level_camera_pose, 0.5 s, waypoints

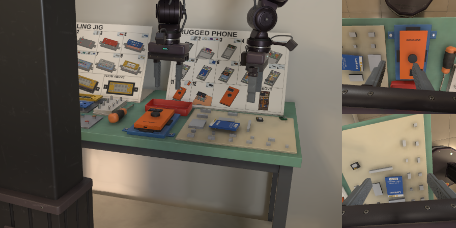R 246 297 1107, 0 100 0, -34 0 -94, 110. L -3 289 1155, 0 100 0, -94 0 34, 53. Base. Camera 1283, 1 31 95, 100 -2 0
R562574527500600500466500406110 L499572539500600500406500534053 B500500500

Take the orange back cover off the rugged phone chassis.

R561574527500600500466500406110 B521499561
